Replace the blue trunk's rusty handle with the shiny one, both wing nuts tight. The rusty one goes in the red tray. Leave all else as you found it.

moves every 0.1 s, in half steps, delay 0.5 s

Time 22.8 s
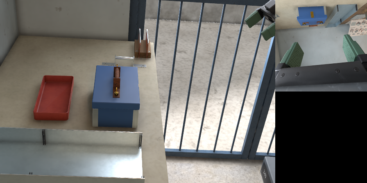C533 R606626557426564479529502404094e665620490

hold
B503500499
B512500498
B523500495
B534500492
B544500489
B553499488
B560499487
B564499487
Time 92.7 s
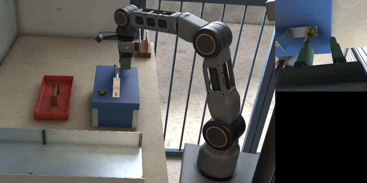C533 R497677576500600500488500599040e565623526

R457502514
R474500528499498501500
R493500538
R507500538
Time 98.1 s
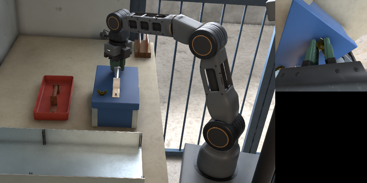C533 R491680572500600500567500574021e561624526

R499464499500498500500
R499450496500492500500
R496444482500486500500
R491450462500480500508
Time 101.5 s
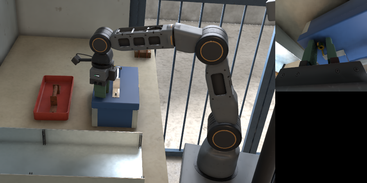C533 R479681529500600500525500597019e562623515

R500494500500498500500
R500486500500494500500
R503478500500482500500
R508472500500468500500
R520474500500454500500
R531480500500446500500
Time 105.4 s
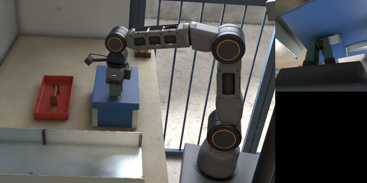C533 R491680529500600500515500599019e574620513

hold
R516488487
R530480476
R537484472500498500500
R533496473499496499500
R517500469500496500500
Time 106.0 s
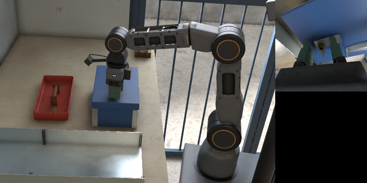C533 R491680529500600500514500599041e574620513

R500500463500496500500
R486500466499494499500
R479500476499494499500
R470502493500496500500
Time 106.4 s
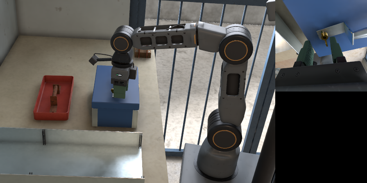C533 R497677526500600500514500599041e580620512

R463500502500496500500
R456500509500494500500
R452502511500494500500
R455502514500496500500
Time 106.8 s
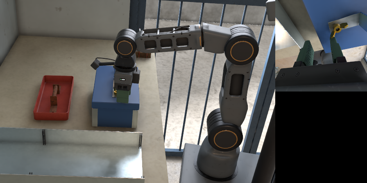C533 R498677519500600500510500599041e581619512

R462500521499496501500
R481500530500494503500
R501500538501494501500
R515500536500494500500
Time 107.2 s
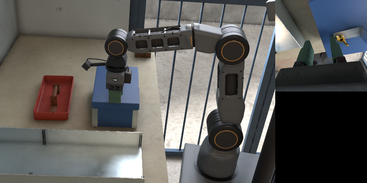C533 R491677518501600500507500600041e574620512

R521500527500496500500
R530500510500496500500
R534500500500496500500
R525500497
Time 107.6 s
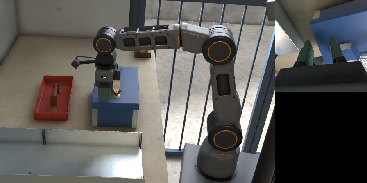C533 R483677522500600500503500600040e567622513

hold
hold
hold
R520500497
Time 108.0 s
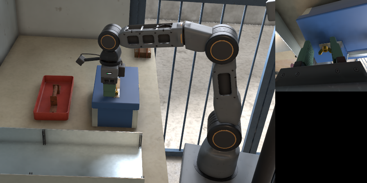C533 R487677528500600500500500600040e570621514

R541500493
R548498489501498501500
R540500483
R522500471
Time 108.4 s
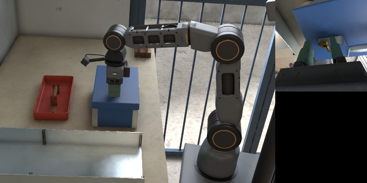C533 R490677528500600500499500600041e573620513

R503500460
R489500463499498499500
R482500473
R472500488500498500500
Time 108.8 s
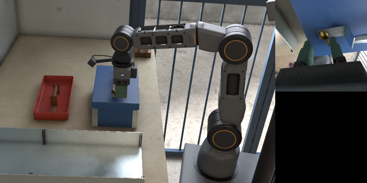C533 R497677526500600500498500600041e580620512

R462500498500498500500
R453500504
R450502507500498500500
R452502511
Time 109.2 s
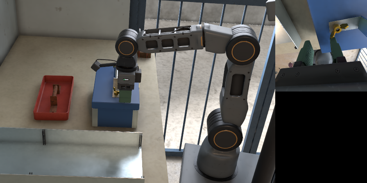C533 R499677520500600500497500600041e583619511

R460500517
R478500529499498501500
R497500540
R509500538501498501500
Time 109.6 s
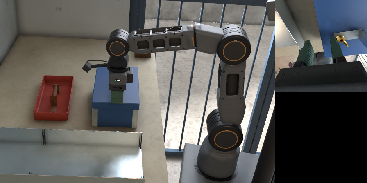C533 R492677518500600500496500600041e575620512

R518500527
R530500513500498500500
R538500505
R548500498500498500500
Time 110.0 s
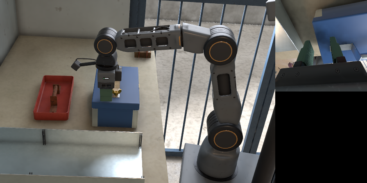C533 R484677522501600500495500600040e567621513

R551500495
R550498491500498500500
R541500485
R523500472
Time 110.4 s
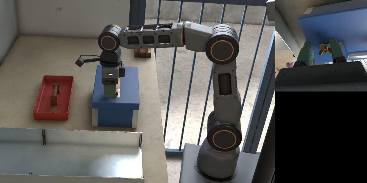C533 R487677528500600500494500600040e570621514

R505500462
R491500462500498497500
R483500472
R470500487500498500500
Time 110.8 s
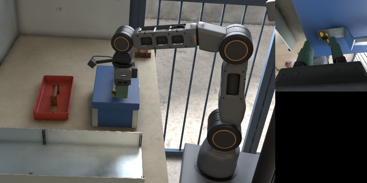C533 R497677527500600500493500600041e580620512

R462500495499498501500
R453500501
R450502504500498500500
R452502508500498500500
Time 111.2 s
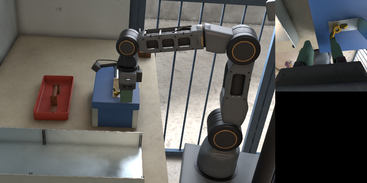C533 R500678520500600501492500600041e583619511

R457500514
R477500528500498503500
R495500538
R509500538500498500500
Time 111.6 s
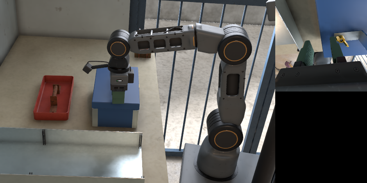C533 R492677518500600500491500600040e576620512

R517500528
R528500514500498500500
R538500505
R547500502
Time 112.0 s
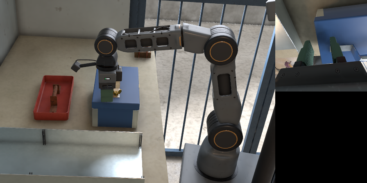C533 R484678521500600500489500599040e568621513

R552500499501498499500
R550500493
R543500486
R524500473500498500500
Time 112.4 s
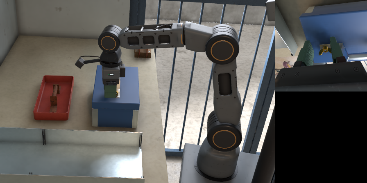C533 R487678527500600500488500599040e570621514

R507500462
R493500462
R485500470499498499500
R472500486
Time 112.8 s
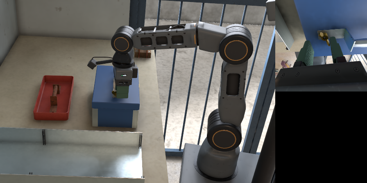C533 R498678527500600500487500599041e580620512

R462500495
R453500498500498500500
R449500499
R452502505
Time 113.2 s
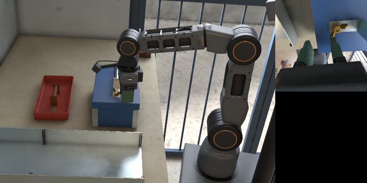C533 R500678521500600501486499599041e584619511

R459502512499498501500
R476500527
R493500538501498501500
R507500538501498501500
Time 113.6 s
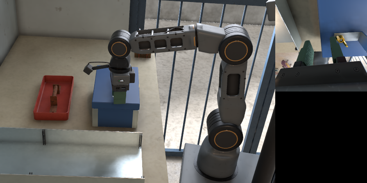C533 R493678518501600500485500599041e576620512

R515500530
R528500517500498500500
R535500510
R528508512
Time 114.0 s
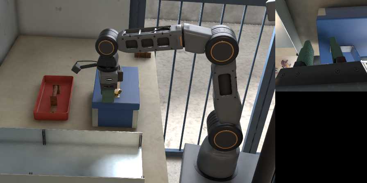C533 R485678521501600500484501599040e568621513

R517516514
R506512509
R503504503
hold
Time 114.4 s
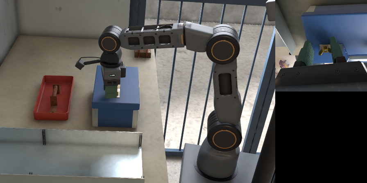C533 R487678527500600500483500598040e571621514

hold
R500500500500484500460
R500500500500472500500
R500500500500478500500
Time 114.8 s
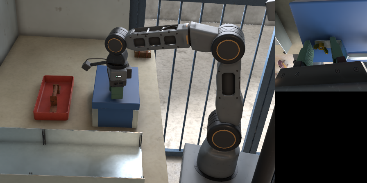C533 R492680529500600500482500598041e574620513

hold
hold
hold
hold
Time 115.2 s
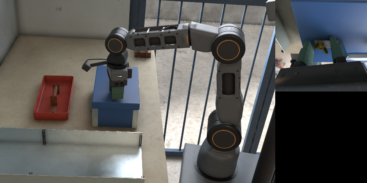C533 R492680530500600500475500597041e574620513

hold
hold
R500500500500506500500
R500500500500532500500
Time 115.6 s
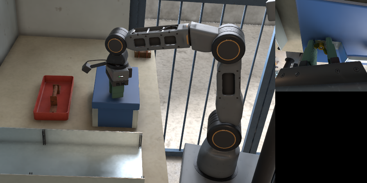C533 R492680529500600500468500595020e574620513

R499502501500560500500
R499504501500572500500
R499504501500576500500
R499504501501576499500
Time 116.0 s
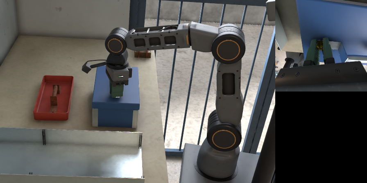C533 R492680529500600500469500595012e574620513

R499504501501574499500
R499504501500574500500
R497504500500570500500
R497504500500548500500
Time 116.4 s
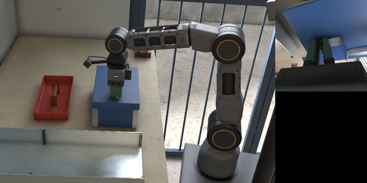C533 R492680529500600500509500600012e574620513

hold
R500504500500510500500
hold
hold
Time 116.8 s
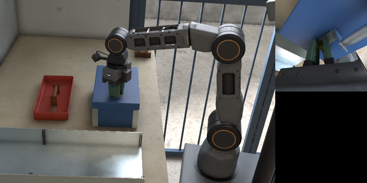C533 R492680530500600500557500582013e574620513

R500502500500506500512
R500500500500506500513
hold
hold
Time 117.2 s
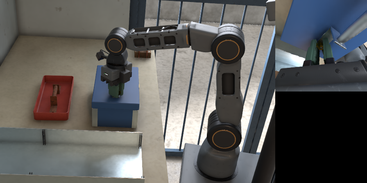C533 R492680530500600500567500575013e574620513

hold
R500498500
R500490500
R500478500
R499458501501500507500
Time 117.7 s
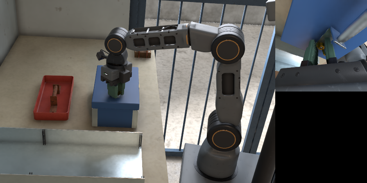C533 R492680529500600500568500573024e574620513

R496438501503500514500
R497416500505500526500
R497404500507500535540
R500402500508500540540
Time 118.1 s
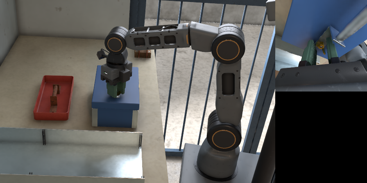C533 R492679530500600500569500573026e574620513

R501410501508500537540
R501432499507500530540
R501456499503500520540
R500480500501500510540
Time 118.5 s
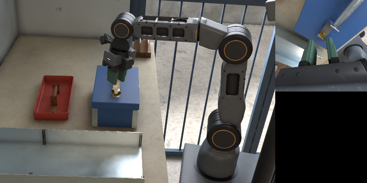C533 R491664530486599503568507573026e579620512

R501494501500500503540
R500500500500500500538
hold
hold
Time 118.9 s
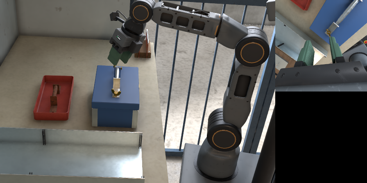C533 R491647529462592508565520573043e590620510

hold
hold
hold
hold
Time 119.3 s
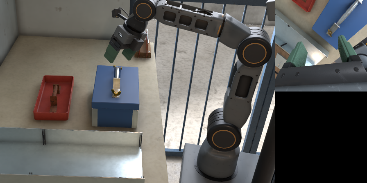C533 R491645529460591508564522573079e592620510

hold
hold
hold
hold
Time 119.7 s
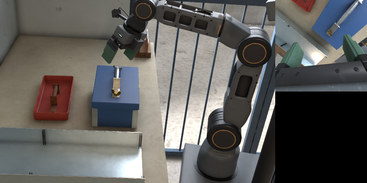C533 R491645529460591508564522573094e592620510

hold
hold
hold
hold
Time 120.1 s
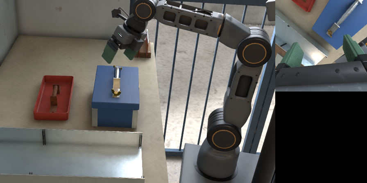C533 R491646529460591508564522573094e592620510

hold
hold
hold
hold
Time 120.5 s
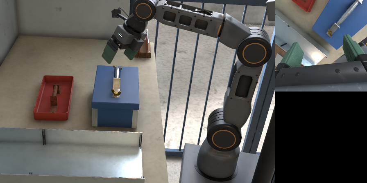C533 R491646529460591508564522573094e592620510

done
